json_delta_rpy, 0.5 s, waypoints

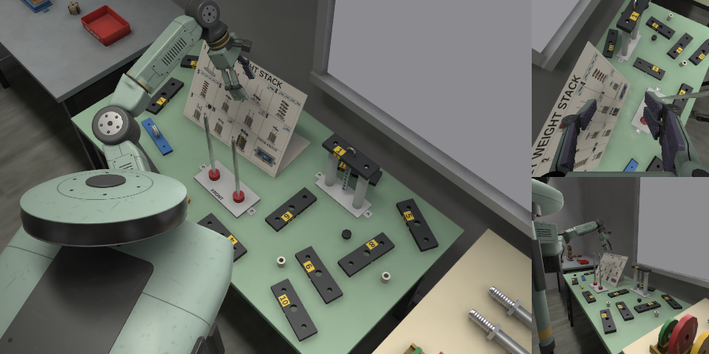R 794 47 338, 2 -42 -91, -100 -4 0, 75. Base. Camera -178 -397 1418, 53 21 -82, 36 -93 -1

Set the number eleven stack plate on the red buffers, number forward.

{"arm": {"position": {"x": 54.1, "y": -189.4, "z": -38.2}, "rotation": {"roll": 6.9, "pitch": 0.3, "yaw": -3.9}}, "base": {"forward": 0.0, "left": -0.1, "turn_left": 0.0}}
